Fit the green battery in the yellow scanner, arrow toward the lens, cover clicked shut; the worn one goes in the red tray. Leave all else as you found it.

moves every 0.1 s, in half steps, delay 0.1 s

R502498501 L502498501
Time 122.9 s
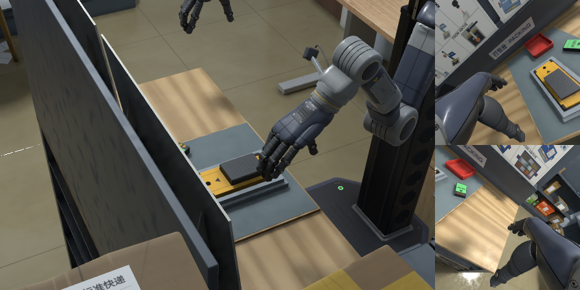C542 R500707598501600500411501455096t515488623i521606624m504606625r487607622l472604602e532699675 L539711477500600500589500545096t515512623i521394624m504394625r487393622l472396602e600718518

B503504500
B510513500
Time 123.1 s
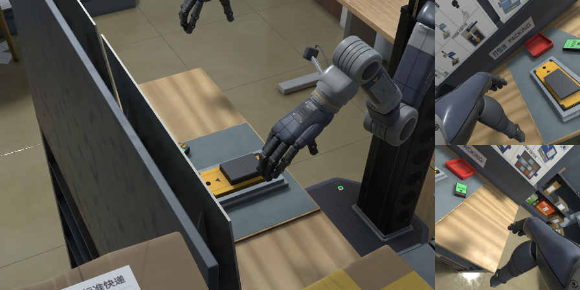C542 R500707598501600500411501455096t515488623i521606624m504606625r487607622l472604602e532699674 L539710477500600500589500545096t515512623i521394624m504394625r487393622l472396602e599718517

R501500496 L501502496 B519525500
B526535500
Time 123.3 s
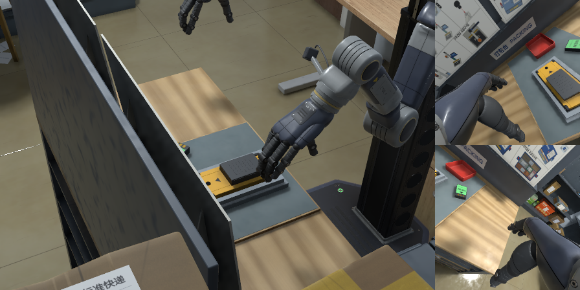C542 R499707593501600499410500456096t515488623i521606624m504606625r487607622l472604602e531699668 L538710472500600499590500545096t515512623i521394624m504394625r487393622l472396602e598718511

B531542500
B532543500
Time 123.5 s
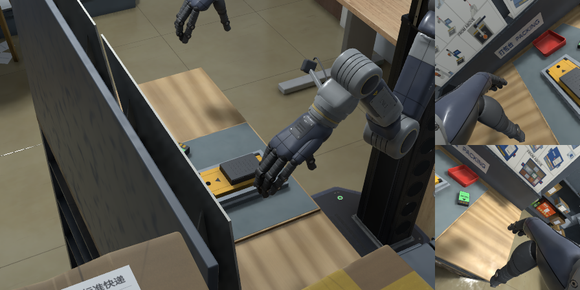C542 R497707580501600500411501455096t515488623i521606624m504606625r487607622l472604602e528699656 L535711459500600500589500545096t515512623i521394624m504394625r487393622l472396602e596718500

B530540500
B525533500
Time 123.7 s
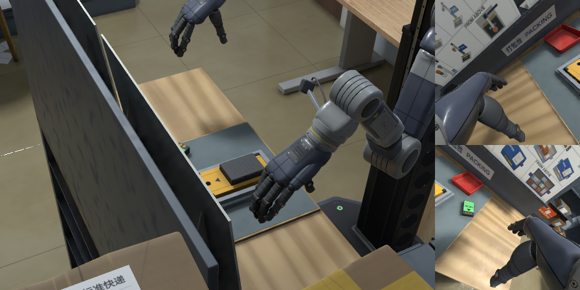C542 R494707567501600501411501455096t515488623i521606624m504606625r487607622l472604602e527699645 L533711446500600501589499545096t515512623i521394624m504394625r487393622l472396602e594718488

B517523500
B507510500
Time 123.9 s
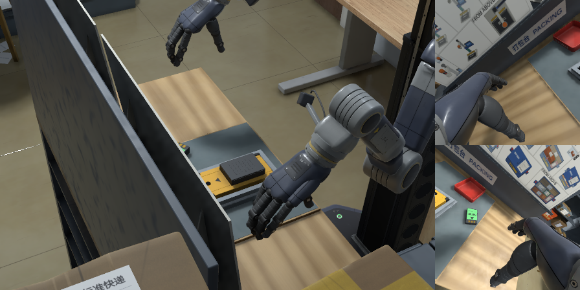C542 R493707560501600501411501455096t515488623i521606624m504606625r487607622l472604602e525699638 L532711440500600501589499545096t515512623i521394624m504394625r487393622l472396602e593718481

hold
hold
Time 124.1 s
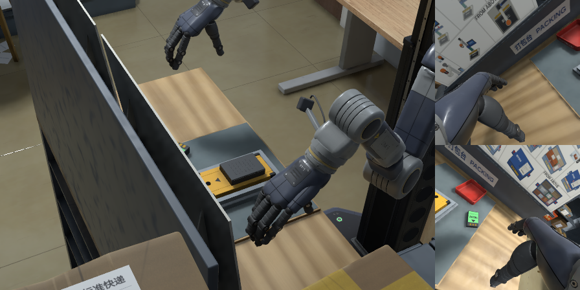C542 R493707560501600500411501455096t515488623i521606624m504606625r487607622l472604602e526699638 L532711440500600500589500545096t515512623i521394624m504394625r487393622l472396602e593718481

hold
hold
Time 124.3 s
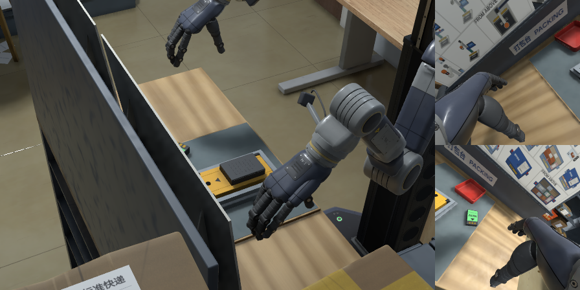C542 R494707562501600500410500455096t515488623i521606624m504606625r487607622l472604602e526699638 L532710442500600500590500545096t515512623i521394624m504394625r487393622l472396602e593718481

hold
hold
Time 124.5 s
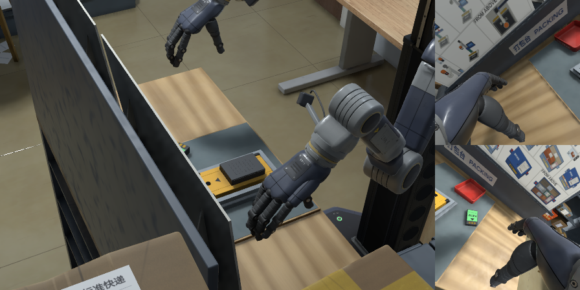C542 R493707561501600500410501455096t515488623i521606624m504606625r487607622l472604602e525699638 L532711440500600500589499545096t515512623i521394624m504394625r487393622l472396602e593718481

hold
hold
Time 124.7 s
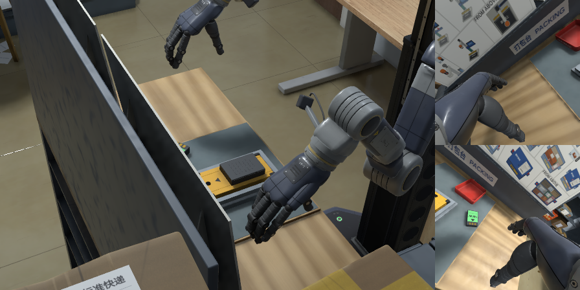C542 R493707561501600500411501455096t515488623i521606624m504606625r487607622l472604602e525699638 L532711440500600500589500545096t515512623i521394624m504394625r487393622l472396602e593718481

hold
R502506479497488497500t500502501i500498501m500498500r500498500l500498501 L499506525500518500500t500498501i500502501m500502500r500503500l500502501
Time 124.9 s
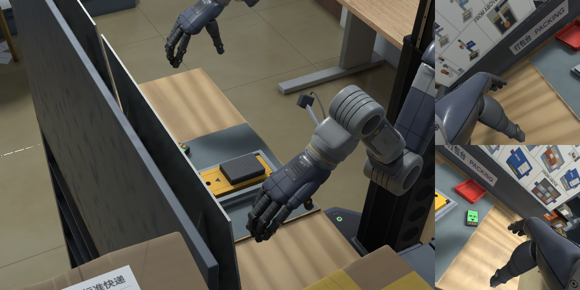C542 R493707561501600500411501455096t515488623i521606624m504606625r487607622l472604602e525699638 L532710441500600500589500545096t515512623i521394624m504394625r487393622l472396602e593718481

R503512451494472493500t500510501i500490501m500489500r500489500l500492504 L493514550500536500500t500490501i500510501m500511500r500511500l500508504
R503518429490460492500t500511501i500489501m500488500r500488500l500492504 L488518572500550500500t500489501i500511501m500512500r500512500l500508504
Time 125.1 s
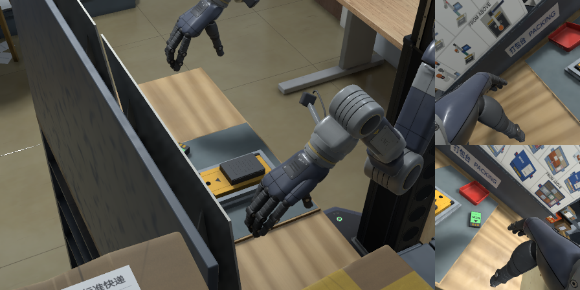C542 R494708556504600498416502446096t515491624i521602625m504603625r488603622l472602604e525699636 L531712446500600500595500532096t515509624i521398625m504397625r488397622l472398604e594719482

R504522416487454491500t500513500i500487500m500488500r500488500 L487522590500562500500t500493500i500511500m500512500r500511500
R505524410487450489500t500504501i500499500m500499500r500495500l501496502 L487524599500568500500t500495500i500504500m500505500r500505500l501505502
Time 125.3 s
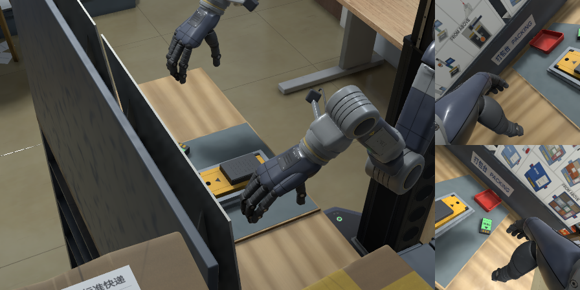C542 R494711546508600495427503432079t515499624i521594625m504594625r488595622l472596606e523700632 L529715456500600500600500509081t515502624i521406625m504406625r487405622l472403606e595721485

R503524406487448489500t500517501i500492501m500495500r500494500l501494502e474496459 L487524599500570500500t500495500m500501500r500503500
R505526405485448490500t500502500i500499500m500499500e473494453 L487524597502570499500t500486501i500506501m500503500
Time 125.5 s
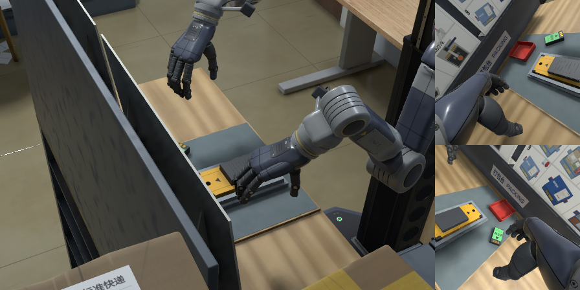C542 R495714536514599492442502419075t515503625i521593626m504594625r488592622l472594607e520700628 L527717467500600499598499482077t515499624i521408626m504408625r488407622l472406607e596722486

R505526405485448490500t501517499i500491500m500495500r500497500e473494445 L487526597502570499500t500495501i500502500m500501500
R503524404485446490500t500496499i500501499 L487526597502570501500t500502500i500500499
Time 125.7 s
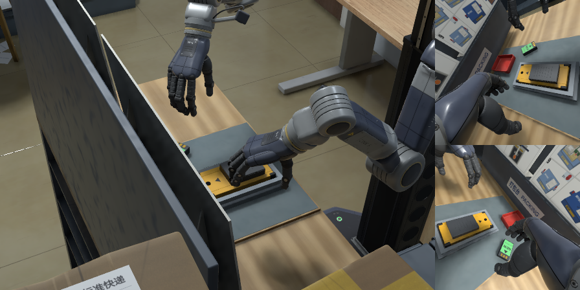C542 R496717525521597491460500409065t515509625i521588626m504591625r488589622l473590608e517699622 L526720478501600499590499456067t515492625i521411626m504409625r488408622l473407607e596722488

R503524404485448490500t500506500i500497500m500496500 L487524597502568501500
R503526404485448490500t499492500i500502500m500498500l500498501 L487526597500568500500t500504499i500498500
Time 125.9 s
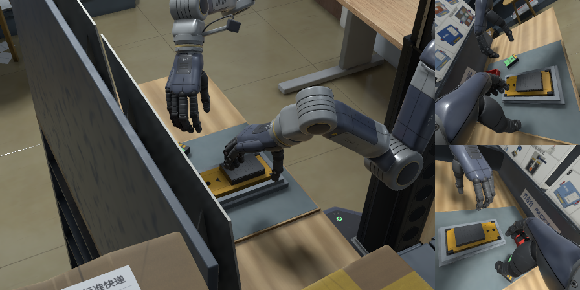C542 R496720514527596491479496402062t515511625i521588625m504589625r488589622l473590608e514697613 L524723488500600500575500434072t515496625i521409625m504409625r488408622l473407607e595722489

R503526406485448492500 L487530590500564500500
R508526413487452491500 L489542565502546499500
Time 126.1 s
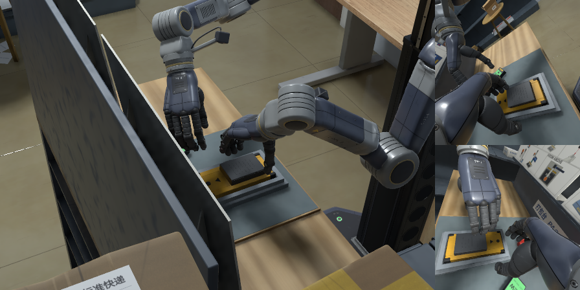C542 R497723504533594492499492400064t515508625i521588626m504588625r488589622l473589609e511695601 L522727499500600499556499417074t515497624i521408625m504409625r488408622l473407607e592721489

R510526421487456491500l500501500 L492554538502528501500
R521536438490468494500 L496552518501514502500
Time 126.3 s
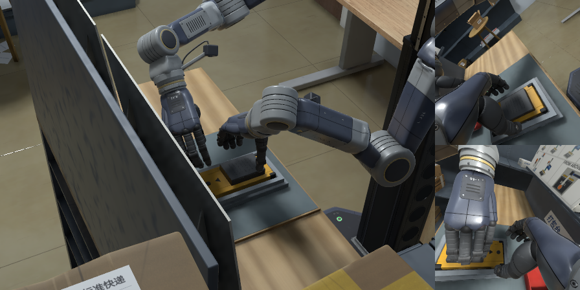C542 R498726495538592494516487402067t515506625i521588626m504588625r488589622l473589609e511692589 L520733503500600500546500411074t515498624i521408626m504409625r488408622l473407607e592721490

R536548463493482498500 L500542506
R538546486496492499500 L501526502
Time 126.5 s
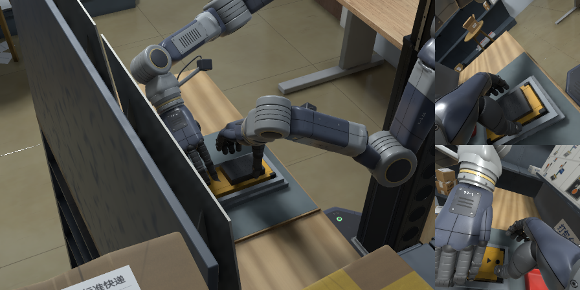C542 R502732490540592495523484404067t515506625i521588626m504588625r488589622l473590609e513692583 L520738504500600500544500410074t515498624i521408626m504409625r488408622l473407607e594722491

R529536498
R518520504
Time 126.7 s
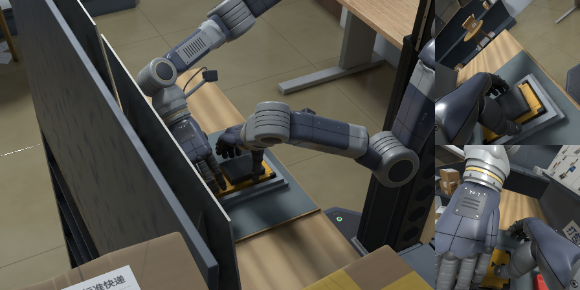C542 R505736490540592495524484404067t515506625i521588626m504588625r488589622l473590609e514695583 L520739504500600500544500410074t515498624i521408626m504409625r488408622l473407607e595722491

R507506502e497498503
hold
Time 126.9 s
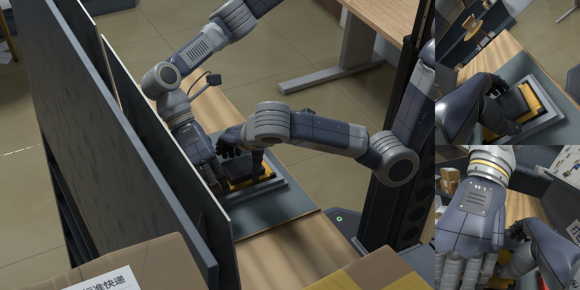C542 R506737490540592494524484404067t515506625i521588626m504588625r488589622l473590609e514695584 L520739504500600500544500410074t515498624i521408626m504409625r488408622l473407607e595722491

hold
hold
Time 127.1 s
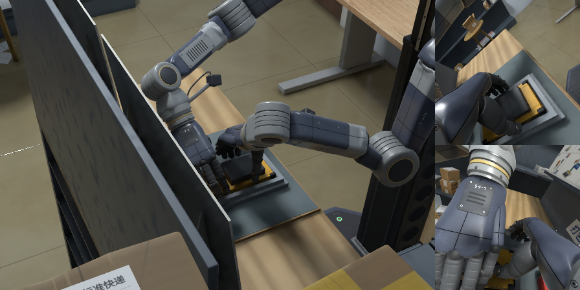C542 R505737490540592494524484404067t514506625i521588626m504588625r488589622l473590609e514695584 L520739504500600500544500410074t515498624i521408626m504409625r488408622l473407607e595723491

hold
R503498503
R505498503 L504498501
R505498503
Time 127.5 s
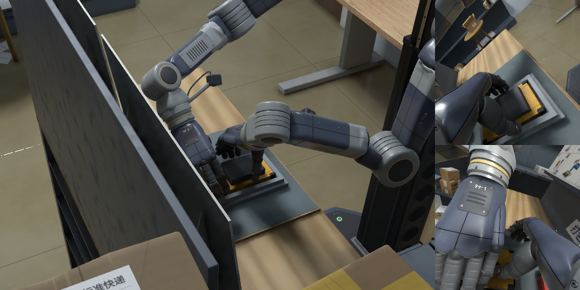C542 R506737490540592494524484404067t514506625i521588626m504588625r488589622l473590609e514695584 L520739504500600500544500410074t515498624i521408626m504409625r488408622l473407607e595723491

L502498501
hold
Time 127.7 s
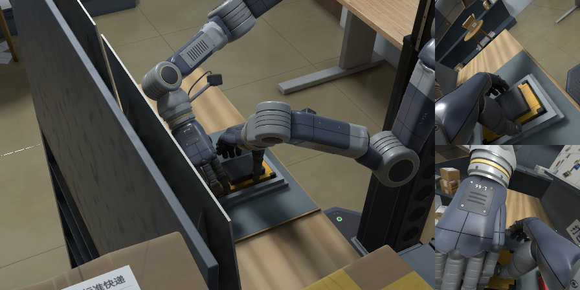C542 R506737490540592494524484404067t515506625i521588626m504588625r488589622l473590609e514695584 L520739504500600500544500410074t515498624i521408626m504409625r488408622l473407607e595723491

hold
R502506501 L500502500t500493500i500505500m500506500r500506500l500511502
R504514501 L498504499t500487500i500511500m500512500r500512500l500517502
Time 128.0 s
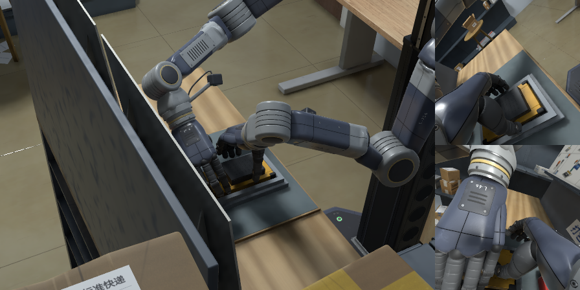C542 R506737490540592494524484404067t515506625i521588626m504588625r488589622l473590609e514695584 L520739504500600500544500410074t515497624i521408626m504409625r488408622l473407608e595723491

R504516501 L498502499t500487500i500511500m500512500r500512500l500516501
R502514501 L500500500t500488500i500511500m500512500r500512500l500511500
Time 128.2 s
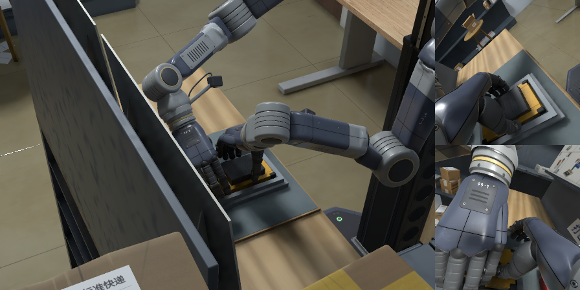C542 R506739490540592494524484404067t515506625i521588626m504588625r488589622l473590609e515696584 L520740504500600500544500410058t515489624i521416626m504417625r488416622l473420609e594722491

R503516503 Lt500502500i500512500m500502500r500512500l500504500
R505522503 Lt500494499i500503499r500501500l500497500
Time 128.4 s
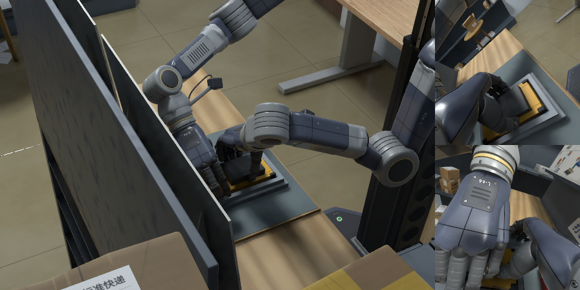C542 R506739490540592494524484404067t516506625i521588626m504588625r488589622l473590609e515696584 L520740504500600500544500410054t515488624i521420626m504420626r487420622l473426609e594722491

R505528503 Lt501476496i500508498m500504498r500503499
R507534502t498498500 Lt503460490i500514497m500509497r500504499
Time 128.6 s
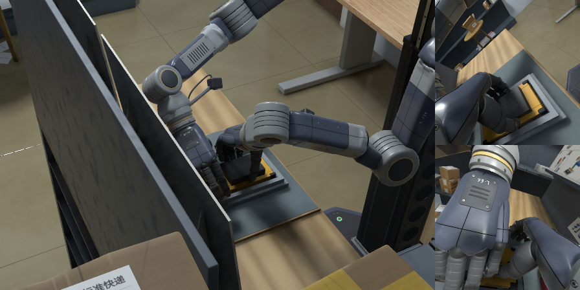C542 R506739490539592494524484404066t517507625i521588626m504588625r488589622l473590609e515696583 L520740504500600500544500410054t515490624i521421626m504420626r487422622l473424609e594722491

Lt503458489i499518497m500510497
Rt495498500 Lt504459488i499521496m500513497r501505499l500501500
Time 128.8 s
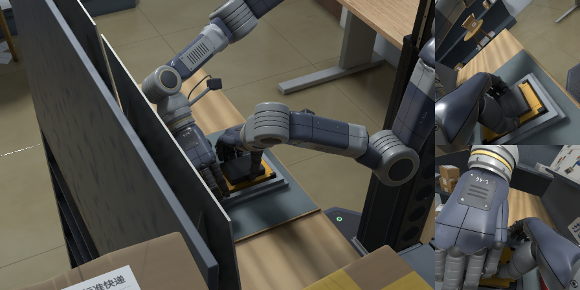C542 R505739490539592495524485404067t519506624i521588626m504588625r488589622l473590609e514695583 L520740504500600500544500410052t515487624i521420625m504420625r487420622l473422609e594722491

Li499522496m500514497r501506499l500503500
Rt494498500
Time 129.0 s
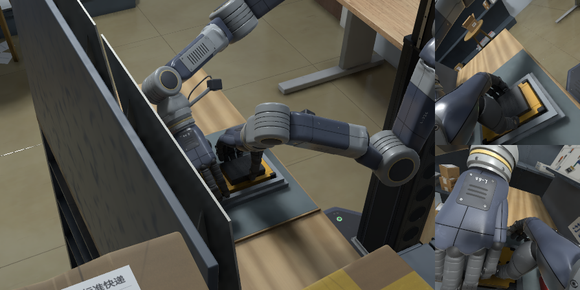C542 R505740490539592496524486404067t518506624i521588626m504588625r488589622l473590609e514695582 L520740504500600500544500410051t515486624i521420625m504420625r487420622l472424609e594722491

Rt493498500
Rt492498500
hold
Rt491498500
hold
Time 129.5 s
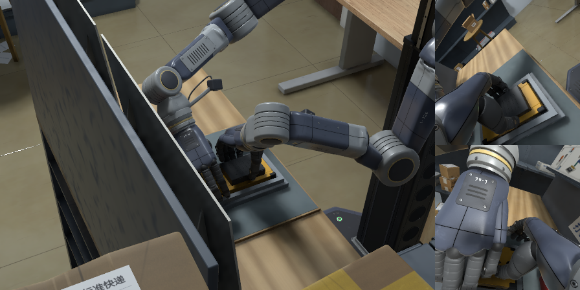C542 R506740490539592496524486404067t518505624i521588626m504588625r488589622l473590609e514695582 L520740504500600500544500410051t515486624i520420625m503420625r487420622l472425609e594722491

Rt490498500 L498500499
hold
Rt490498500
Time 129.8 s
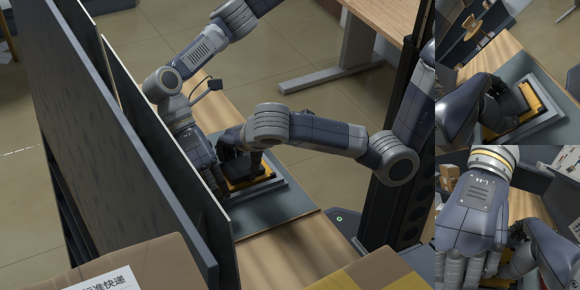C542 R506739490539592496524486404067t517505624i521588626m504588625r488589622l473590609e514695582 L520740504500600500544500410051t516486624i520420625m503420625r487420622l472425609e594722491

hold
Rt490498499
Rt489498499 L500498500
L502494501
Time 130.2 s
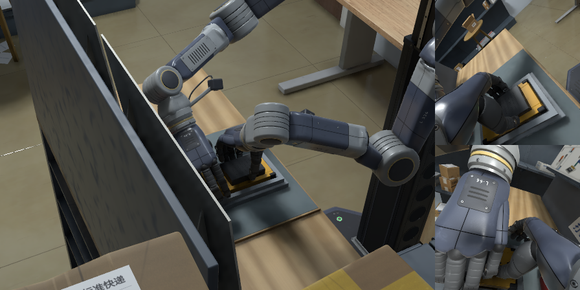C542 R506739490539592496524486404067t517505625i521588626m504588625r488589622l473590609e514695582 L520740504500600500544500410051t516486624i520420625m503420625r487420622l472425609e594722491

L502492501
Rt489499499 L500490500
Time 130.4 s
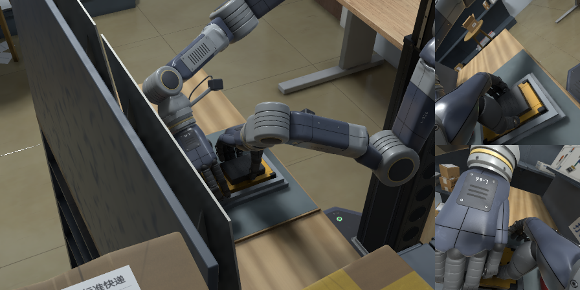C542 R506739490539592496524486404068t517505624i521588626m504588625r488589622l473590609e514695582 L520739504500600500544500410051t516486624i520420625m503420625r487421622l472425609e594722491

Rt488499499 L500490500t501460488m501513497
L500490500
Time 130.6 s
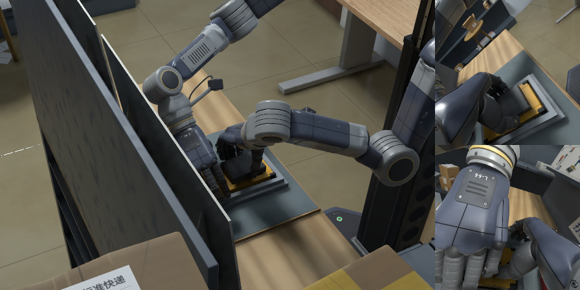C542 R506739490539592496524486404067t516505624i521588626m504588625r488589622l473590609e514695582 L520738504500600500544500410051t517486624i520420625m503420625r487421622l472425609e594722491

L498492499
hold
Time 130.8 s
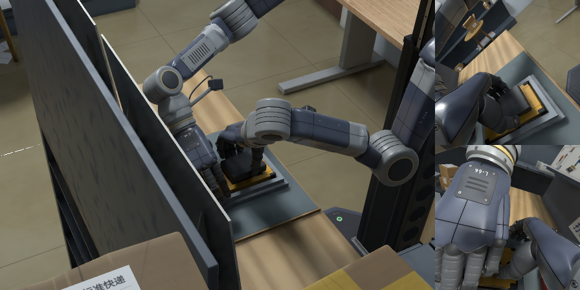C542 R506739490539592496524486404067t516505624i521588626m504588625r488589622l473590609e514695582 L520737504500600500544500410051t517486624i520420625m504420625r488421622l472425609e593722491

Rt488499500
hold
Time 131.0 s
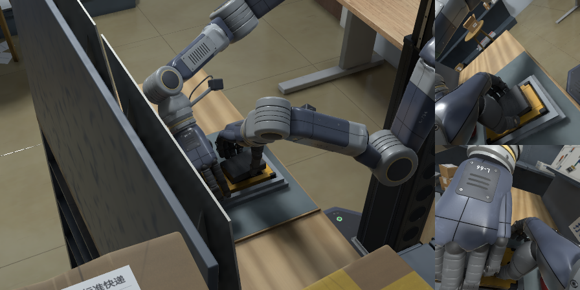C542 R506739490539592496524486404067t516505624i521588626m504588625r488589622l473590609e514695582 L520736504500600500544500410051t516486624i520420625m504420625r488423621l472425609e593722491

Rt487499499 Lt500460488
hold
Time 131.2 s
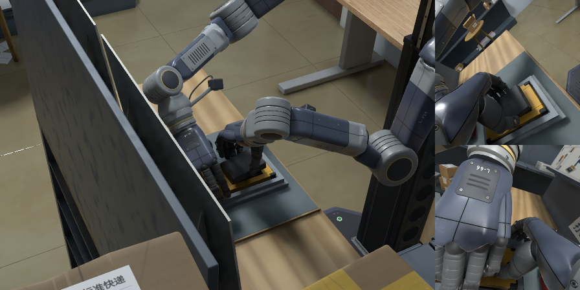C542 R506739490539592496524486404067t516506625i521588626m504588625r488589622l473590609e514695582 L520736504500600500544500410051t516486624i520420625m504420625r488423621l472425609e593722491

hold
hold
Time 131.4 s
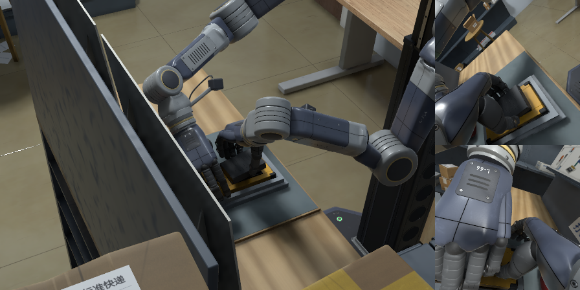C542 R506739490539592496524486404067t516505624i521588626m504588625r488589622l473590609e514695582 L520736504500600500544500410051t514486624i520420625m504420625r488423621l472425609e593722491

L499502498
Rt487499499
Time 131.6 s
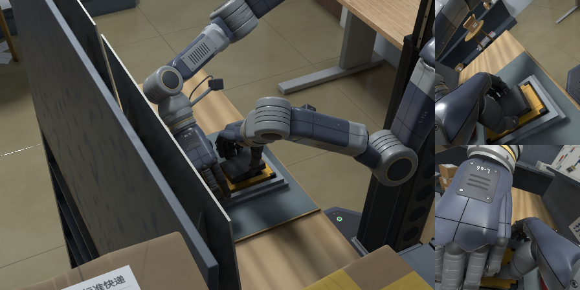C542 R506739490539592496524486404067t516505624i521588626m504588625r488589622l473590609e514695582 L520737504500600500544500410051t514486624i520420625m504420625r488423621l472425609e593722491

hold
hold
R503520505t496504500i500496500m500496500r500496500l500497500 L502480493
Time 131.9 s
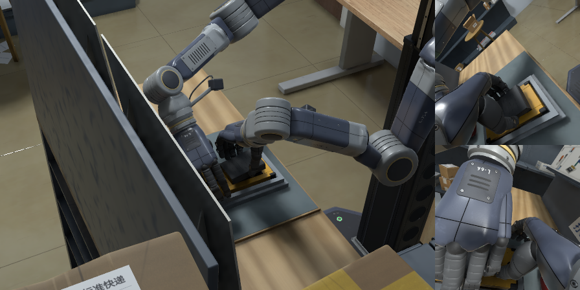C542 R506739490539592496524486404067t516505624i521588626m504588625r488589622l473590609e514695582 L520737503500600500544500410051t514486624i520420625m504420625r488423621l472425609e593722491

R501506504t498504500 L507460481
R498492501t499500500i500501500m500500499 L521466455t504460488m501515496r500503500
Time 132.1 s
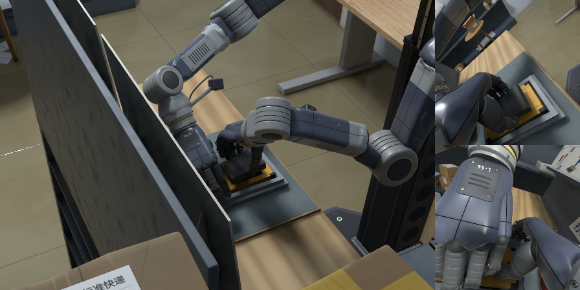C542 R506739490539592497524486404064t516506624i521586626m504586625r488587622l473588609e514695583 L520734502500600500544500410051t514486624i520420625m504420625r488424621l472425609e592721489

R495476497t499508500i500498500m500499500 L535484430
R493466496t501515499i500494499m500496499 L544490418
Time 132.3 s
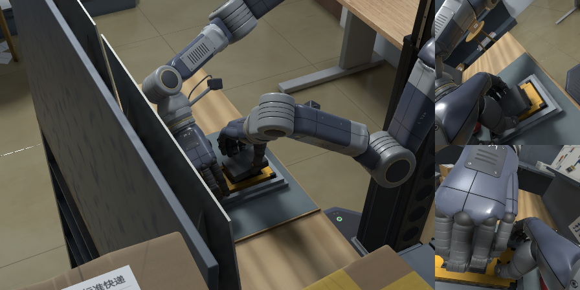C542 R505738490540592496524485404063t514508624i521586626m504586625r488585622l473587609e514695583 L523731496500600500544500410051t514486624i520420625m504420625r488424621l472425609e593721487

R493466498t502521498i500490499m500494500 L543494414e515494465
R498480499t500496500i500501500m500500501 L530496411e514484444
